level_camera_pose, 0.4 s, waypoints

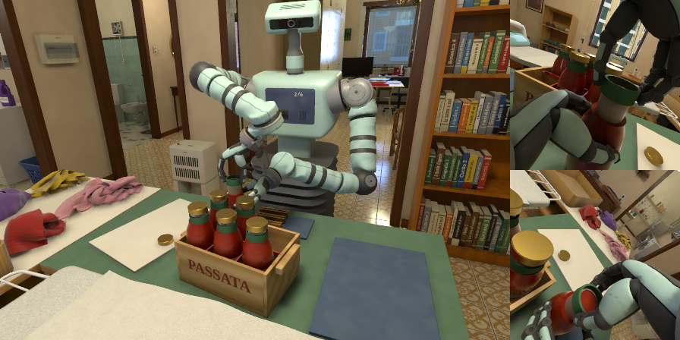R -72 337 817, 0 100 0, -94 0 33, 40, tips 13 11 105, 18 64 106, 3 64 106. L -67 408 820, -90 42 -12, -13 0 99, 58, tips 13 -4 105, 17 -74 106, 2 -76 105. Base. Camera 534, -1 36 93, 100 3 0
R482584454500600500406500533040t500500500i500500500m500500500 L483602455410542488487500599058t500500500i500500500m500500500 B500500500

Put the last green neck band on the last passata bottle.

R482589454500600500406500533037t500503499i500498500m501498499 L483602455410542488487500599044t504458489i500525496m501516498
